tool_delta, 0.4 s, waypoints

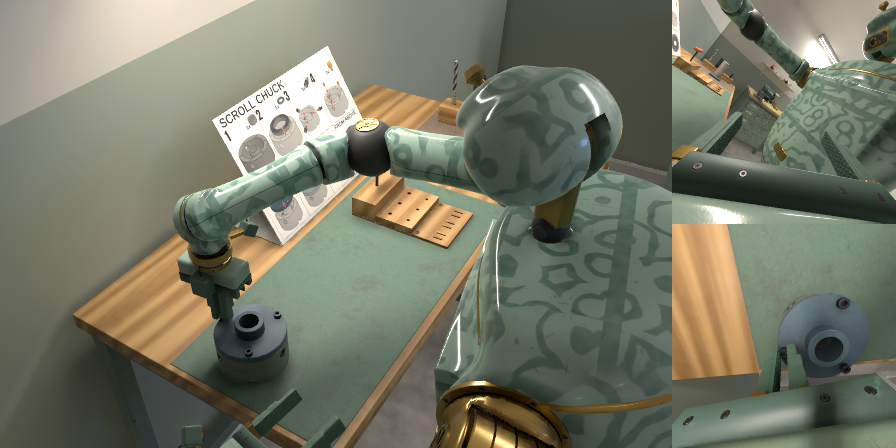R -215 809 789, 0 100 0, 90 0 -43, 11. L -49 723 520, 73 -21 65, 51 -47 -72, 110. Base. Camera 897, -1 62 79, 100 2 0

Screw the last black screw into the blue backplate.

R500500500500500605489 L500500500 B500500500
